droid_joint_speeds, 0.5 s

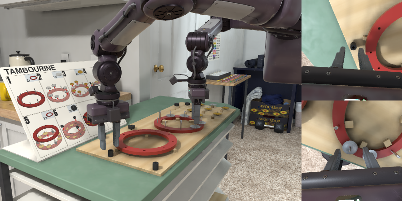R joints 97 12 -110 108 -70 1 155, 369 3 57, 0 0 -100, 50 -87 0, 51. L joints 101 58 -119 92 -70 5 98, 492 357 51, 0 0 -100, -42 -91 0, 30. Torso joints 767. Base. Camera 24 887 334, 51 -83 -22, -85 -52 0

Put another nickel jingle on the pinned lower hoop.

[0.18, 0.60, -0.08, 0.18, -0.03, 0.09, -0.43, 0.54, 0.00, 0.00, 0.00, -0.01, 0.01, 0.00, 0.00, 0.73, 0.002, 0.000, 0.000, 0.000]
